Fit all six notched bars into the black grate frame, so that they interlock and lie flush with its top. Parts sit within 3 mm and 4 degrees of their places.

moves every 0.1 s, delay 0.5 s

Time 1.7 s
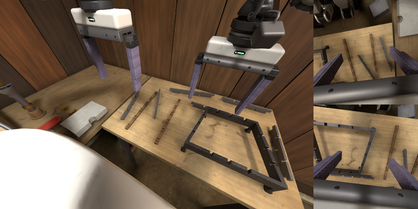C545 R545561310500600500413500550128e592505249 L472549323500600500413500550128e403489299 E529545

R500500500 B510500550
B508500542
B506501532
B504500520
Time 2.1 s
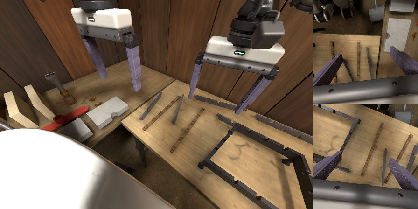C545 R545561310500600500413500550128e591505249 L472549323500600500413500550128e403489299 E529545

R501500499 L501500500 B502500509
hold
hold
hold
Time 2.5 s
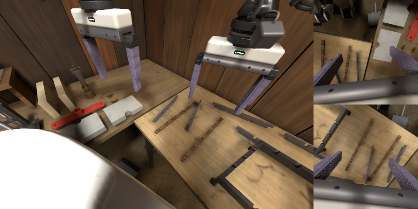C545 R545561310500600500413500550128e591504251 L472549323500600500413500550128e402489298 E529545

hold
E499500
E486501
E459504
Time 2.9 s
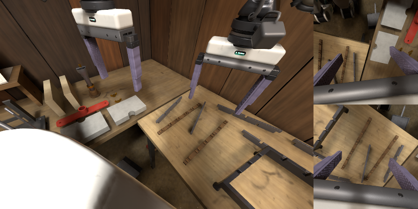C545 R545561310500600500413500550128e591505252 L472549323500600500413500550128e401489298 E529545

E426507
E402509
E396509
E411507
E442505
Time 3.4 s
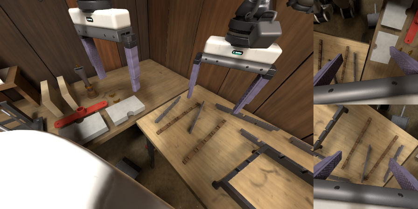C545 R542561312500600500412500547128e590505255 L469549322500600500412500547128e399489295 E528545

hold
hold
hold
hold
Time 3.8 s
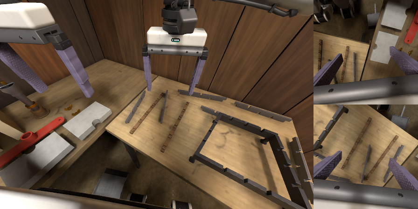C547 R507560322500600500400500509128e573504289 L435548303500600500400500509128e382488251 E505547

hold
hold
R504503504500503500460 L494501497
R509506510500508500460 L485501494
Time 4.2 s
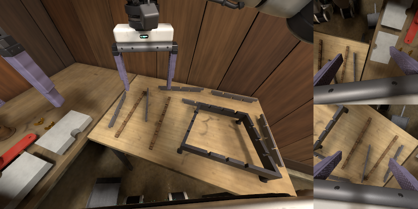C548 R493560322500600500400500494128e564504299 L425548293500600500400500494128e380488233 E496548

R517512520500515500460 L472502488
R525517528500522500500 L462503483
R532522534500527500500 L457503481
R536524536500530500500 L458503482
R538525534500532500500 L468503486e489525485
R538525531501532500460 L480502491e497509488
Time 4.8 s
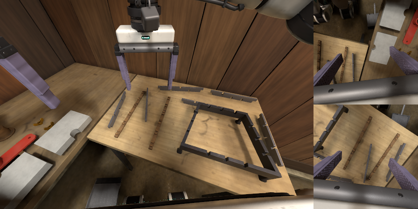C548 R495561324500600500400500500128e565504299 L422548292500600500400500494128e378490231 E496548

R539525527501531499460 L491500495
R539525522500531499460
R539525516500532500460 L499500500
R539525512501532500460e524507494
